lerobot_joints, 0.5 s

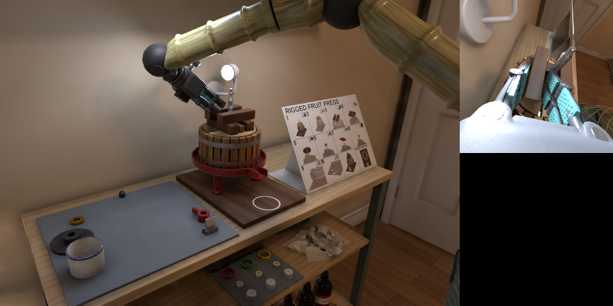R joints 125 3 27 63 116 102 132, 896 -239 1021, -19 -75 -63, -97 24 0, 35. Torso joints 498. Camera 227 542 1274, 56 -74 -37, -79 -62 3
{"j1.pos": 124.9, "j2.pos": 3.5, "j3.pos": 27.1, "j4.pos": 62.9, "j5.pos": 115.5, "j6.pos": 101.8, "j7.pos": 131.6, "grip.pos": 31, "t1.pos": 498.1}

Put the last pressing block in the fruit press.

{"j1.pos": 125.2, "j2.pos": 3.4, "j3.pos": 27.1, "j4.pos": 62.6, "j5.pos": 115.6, "j6.pos": 102.2, "j7.pos": 131.2, "grip.pos": 19, "t1.pos": 498.1}
